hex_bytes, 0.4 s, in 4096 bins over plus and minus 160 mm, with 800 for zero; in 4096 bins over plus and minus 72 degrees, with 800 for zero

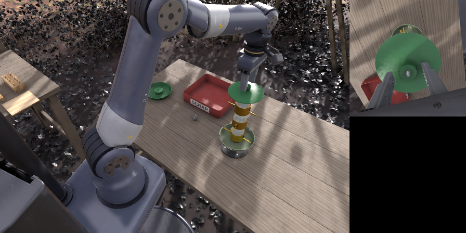R 220 517 650, -1 100 0, -66 0 -76, 48. Base. Camera 881, -4 71 70, 100 6 0

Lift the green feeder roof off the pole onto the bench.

80180888A8048077FEE63800800800
